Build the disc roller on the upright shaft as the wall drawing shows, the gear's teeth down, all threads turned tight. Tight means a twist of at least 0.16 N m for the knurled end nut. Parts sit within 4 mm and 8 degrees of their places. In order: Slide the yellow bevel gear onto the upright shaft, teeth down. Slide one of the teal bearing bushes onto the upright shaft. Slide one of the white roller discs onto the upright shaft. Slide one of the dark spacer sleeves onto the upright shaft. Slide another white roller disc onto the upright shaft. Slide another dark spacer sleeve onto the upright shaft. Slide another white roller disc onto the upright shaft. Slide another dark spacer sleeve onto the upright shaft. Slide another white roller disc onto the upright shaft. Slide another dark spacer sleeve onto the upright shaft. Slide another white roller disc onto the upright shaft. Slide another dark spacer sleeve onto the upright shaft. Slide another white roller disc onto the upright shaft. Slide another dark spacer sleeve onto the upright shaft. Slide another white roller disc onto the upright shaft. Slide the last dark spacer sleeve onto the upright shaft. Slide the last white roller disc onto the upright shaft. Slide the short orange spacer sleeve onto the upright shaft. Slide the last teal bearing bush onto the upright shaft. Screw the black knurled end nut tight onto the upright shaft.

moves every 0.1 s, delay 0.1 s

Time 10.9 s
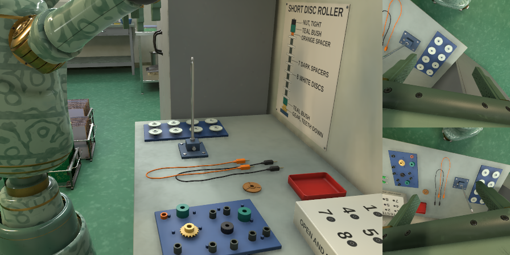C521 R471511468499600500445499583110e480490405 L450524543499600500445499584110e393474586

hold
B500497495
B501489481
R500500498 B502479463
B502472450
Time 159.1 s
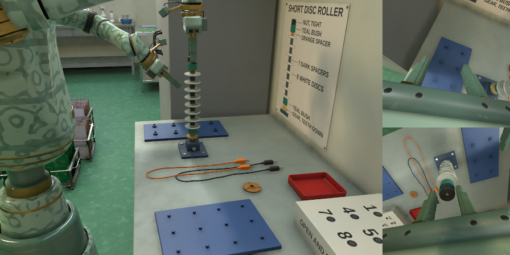C521 R501543509500600502482499598037e480486440 L486576561568570523533500405063e398521596

R499500500499449500500
R500500500499450500500
R499500500499449500500
R499500500499450500500
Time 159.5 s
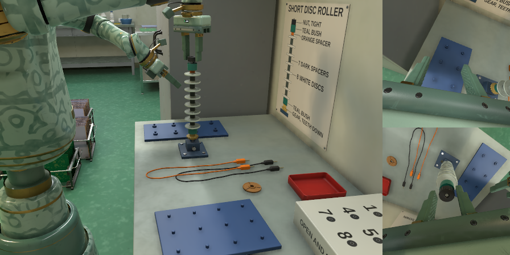C521 R501544509500600501418500557037e482492440 L486576561568570523533500405063e398521596

R499500500499450500500
R499500500499450500500
R499500500500449500500
R499499500500449500500
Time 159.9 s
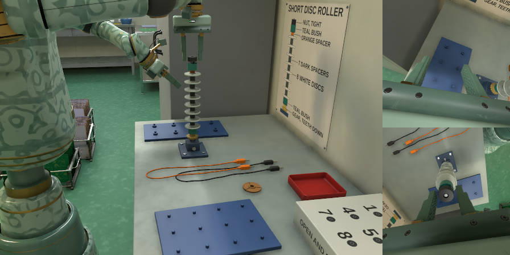C521 R501544510500600501402500483037e482498440 L486576561568570523533500405063e398521596

R500500499499450500500
R499500500499449500500
R499500500500449499500e500509502
R499500500500449500500
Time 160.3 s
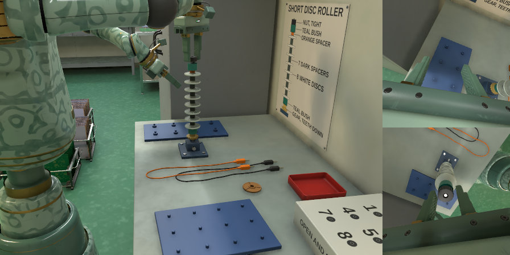C521 R501544509500600501442501418037e482503441 L486576561568570523533500405063e398521596

R499499499499449500500
R499500500499450500500
R499500500500449500500
R500500500500449500500
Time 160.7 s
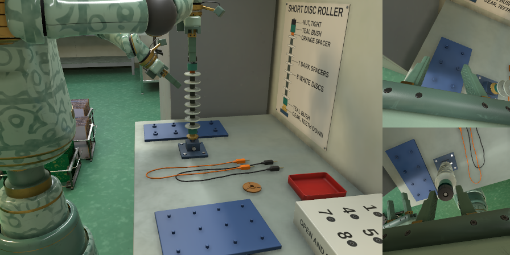C521 R501544509500600501516501401037e481508442 L486576561568570523533500405063e398521596

R500499500500449499500
R499499500500449499500e499506502
R499500500499449500500e500499500
R500500499499450500500e501497500
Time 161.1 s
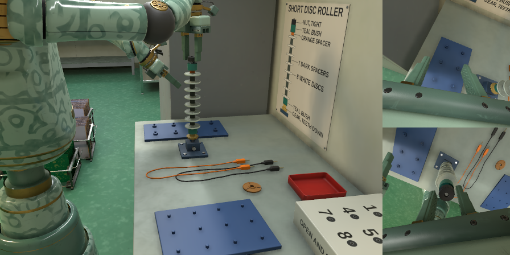C521 R501544510500600502581501442037e480512444 L486576561568570523533500405063e398521596

R500499499500451500500e501498499
R500499499500458500500
R499500500500470500500
R499500500500484500500
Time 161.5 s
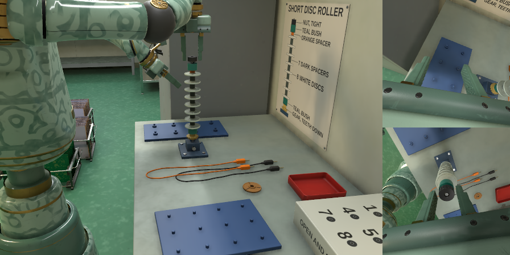C521 R501543509500600501600500510037e480512444 L486576561568570523533500405063e398521596

hold
R500500500500499500500
R499500500500500500486
hold
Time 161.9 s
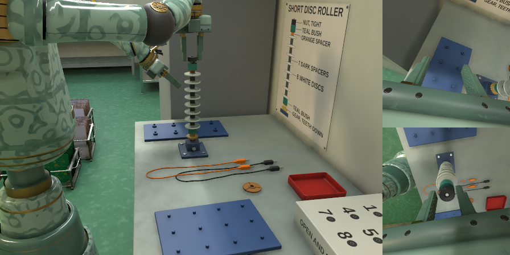C521 R501544509500600501597499525037e480513444 L486576561568570523533500405063e398521596

hold
R498499500
hold
R498499500500500500495
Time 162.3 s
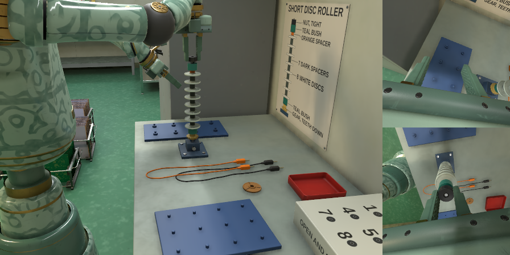C521 R502544509501600501597499524027e480513444 L486576561568570523533500405063e398521596

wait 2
R498499500500517500500
R498499500500534500500
R498499500501544500500
R498499500501550500500
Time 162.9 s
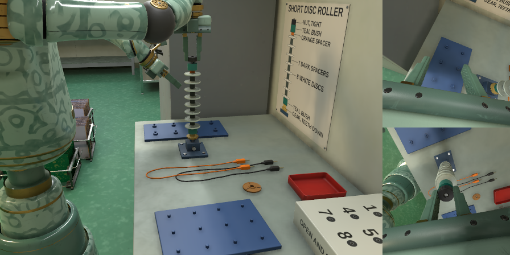C521 R502544509500600501600500499027e481511444 L486576561568570523533500405063e398521596

R498499500501553500500
R499499500501554500500
R499499499500553500500
R499499499500553500500
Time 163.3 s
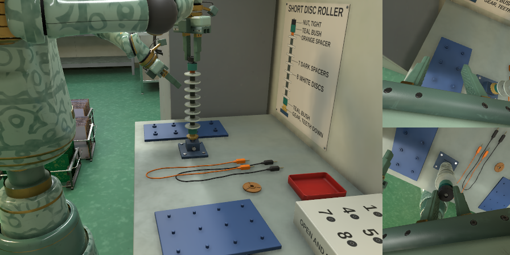C521 R501544510500600501571501429027e482505441 L486576561568570523533500405063e398521596

R499499499501553500500
R499499499501553500500
R500499499501552500500
R500499499500553500500
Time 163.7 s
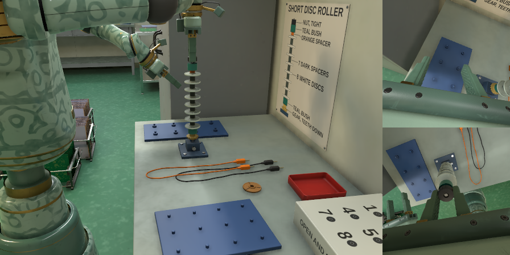C521 R501544510500600501498501400027e482500440 L486576561568570523533500405063e398521596

R500499499500553500500
R500499499501553500500
R500499498501552500500
R500499498501552500500e498483499
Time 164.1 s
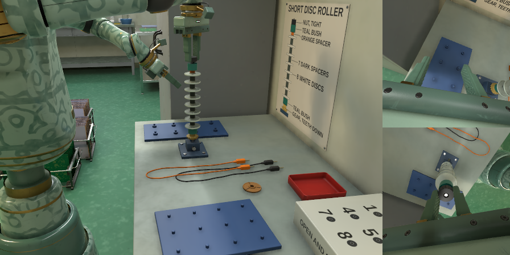C521 R501544510500600501426501433027e482494440 L486576561568570523533500405063e398521596

R500499498500553499500
R500499498500552499500
R500499498501552500500
R500499498501550500500
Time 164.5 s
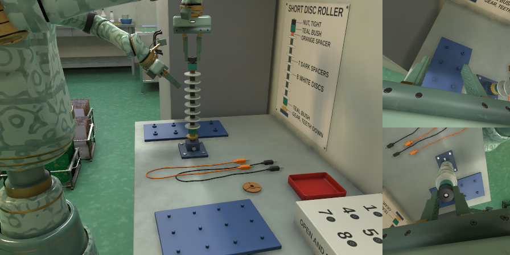C521 R501544510500600501400500506027e480488440 L486576561568570523533500405063e398521596

R500498498500538500500
R500498498499524500500
R500498498500518499500
R500498498500517499500
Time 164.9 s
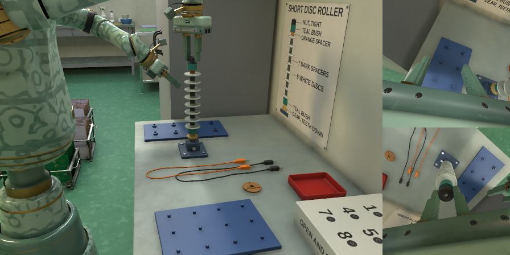C521 R501544510500600501420499561027e479484441 L486576561568570523533500405063e398521596

R500498498500517500500
R500498498500520500500
R500498498500532500500e499498500
R500498498500545500500e500500501
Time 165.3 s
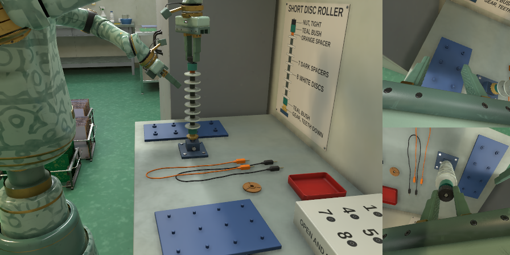C521 R501544510500600502441499581027e478482441 L486576561568570523533500405063e398521596

R499498498500551500500e500500500
R499498498501553500500
R499498498501553500500e499496500
R500498498501552500500
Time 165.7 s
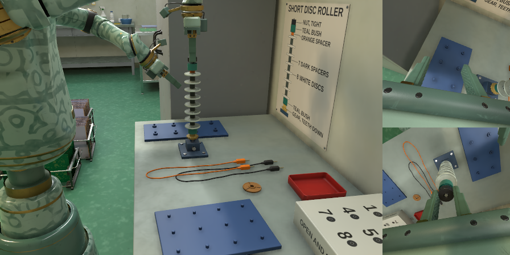C521 R501544510500600501511499599027e478481441 L486577561568570523533500405063e398521596

R500498498501551500500
R500498498500551499500
R500498498500542499500
R500498499500529499500
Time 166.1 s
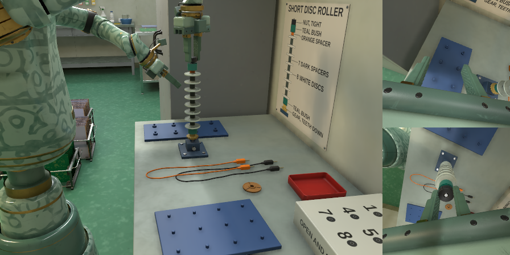C521 R501544510500600501578500562027e476478443 L486576561568570523533500405063e398521596

R500498499500515499500
R500498499500505499500
hold
hold
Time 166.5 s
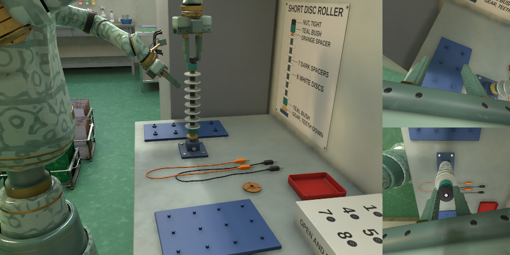C521 R501544510500600501592500538027e475477443 L486576561568570523533500405063e398521596

R500498499500500500511
hold
hold
hold
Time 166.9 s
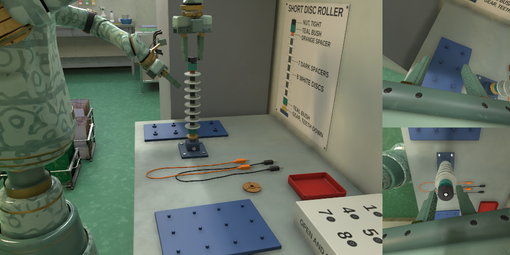C521 R501544509500600501593500538038e475476443 L486576561568570523533500405063e398521596

R499500500500490499500
R499500499500474500500
R500500499500462500500
R500500499499454500500
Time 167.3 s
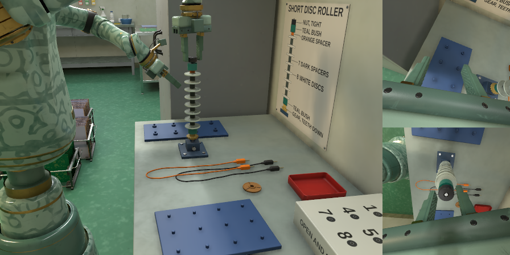C521 R501544510500600501584499554038e476477442 L486576561568570523533500405063e398521596

R499500500499451500500
R499500500499450500500e505510499
R499500500499449500500
R499499500499449500500
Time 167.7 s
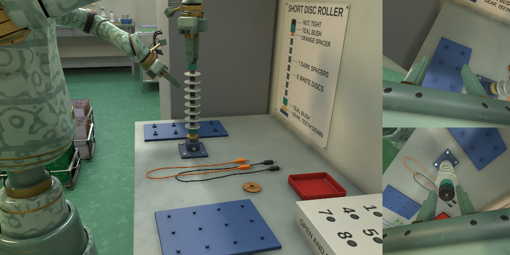C521 R501544509500600501526499596038e479483441 L486576561568570523533500405063e398521596

R500500500499449500500
R500500500499449500500
R499500500499449500500
R499500499499449500500
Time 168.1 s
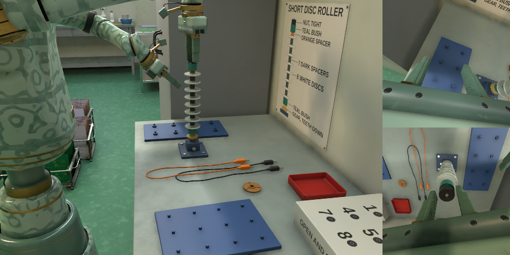C521 R501544510501600501450499587038e481489440 L486576561568570523533500405063e398520596

R499500499499450500500
R499500500500449500500
R499500500500449500500
R499500500499449500500
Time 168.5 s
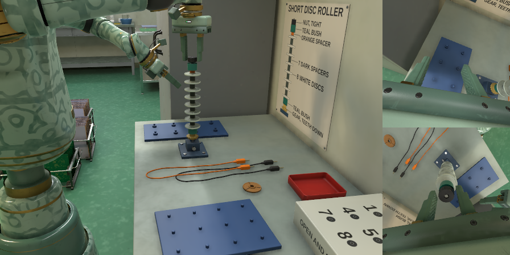C521 R501544509501600502404500527038e482495439 L486576561568570523533500405063e398520596

R499500500499449500500
R499499500499449500500
R499499500499450500500
R499500500499449500500
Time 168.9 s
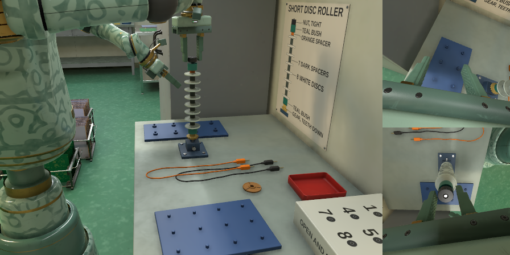C521 R501544509500600501413501451038e482500440 L486576561568570523533500405063e398520596

R500500500500450500500
R499500500500450500500
R499500500500450499500
R499500500499449499500
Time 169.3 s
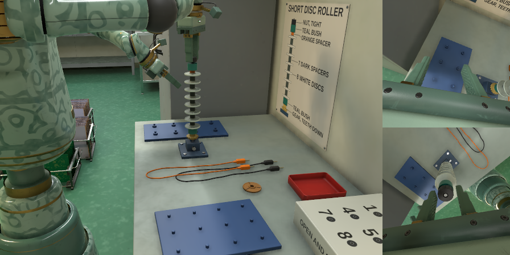C521 R501544509500600501472501404038e482506442 L486576561568570523533500405063e398520596

R500500500499449500500
R499499500500449500500
R499499500500450500500
R500500499499449500500e499503501
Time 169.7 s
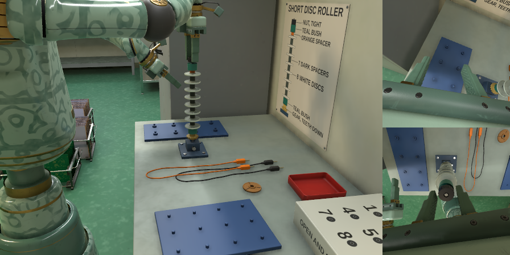C521 R501544510500600501548501412038e481511443 L486576561568570523533500405063e398520596

R500500499499450499500e501499499
R500499500500449500500e501499498
R499499500500449500500e500501500
R500500499500449500500e500502500
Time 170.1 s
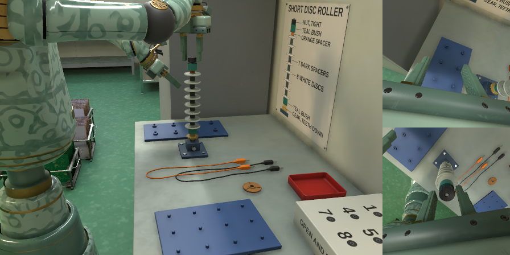C521 R501544510500600501596500471038e480512444 L486576561568570523533500405063e398521596

R499500500500455500500
R499500500499465500500
R500500500499478500500
R500499500500491500500
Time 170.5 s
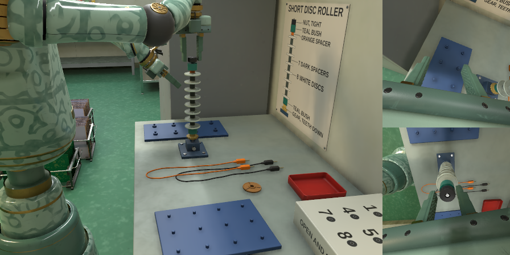C521 R501544509500600501593499537038e480513444 L486576561568570523533500405063e398521596

hold
R499499499500500500500
R499500499500500500485
hold
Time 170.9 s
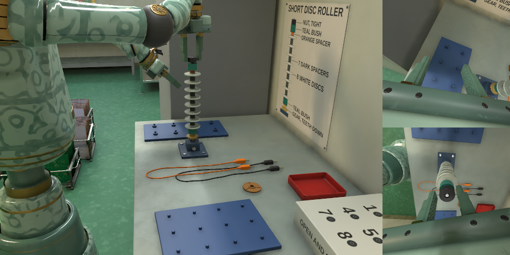C521 R501544509500600501590499545038e480514445 L486576561568570523533500405063e398521596

hold
hold
R497500500500500500495
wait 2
R497500500500517500500
